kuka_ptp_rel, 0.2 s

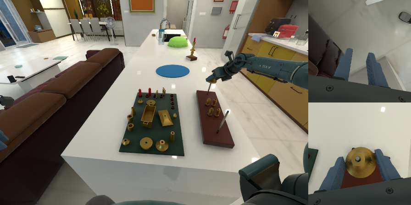R joints 108 72 -120 64 -74 39 -7, 590 -601 151, 67 -6 -74, -9 -100 0, 54. L joints 101 53 -105 78 -83 85 -51, 530 361 121, 0 1 -100, -97 -25 0, 27. Torso joints 446. Base. Head -22 38. Camera 110 -32 487, 73 -29 -62, -37 -93 0

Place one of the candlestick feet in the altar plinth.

R: PTP_REL {A1 -3.40, A2 -1.25, A3 -2.90, A4 -1.15, A5 4.16, A6 -5.50, A7 -2.12}
R: GRIP(44.6)
